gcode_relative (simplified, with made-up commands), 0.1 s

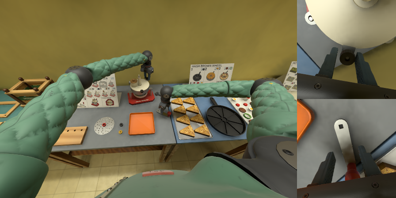R 586 -262 58, 0 0 -100, 71 -71 0, 45. L 899 -199 171, 0 1 -100, 81 58 0, 34. Base. Head -14 47. Camera 143 -26 737, 65 -16 -74, -24 -97 0

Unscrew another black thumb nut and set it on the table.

T2 G91 G1 X-0.4 Y-0.3 Z-0.2 A0.0 B0.0 C-11.5 S33.7
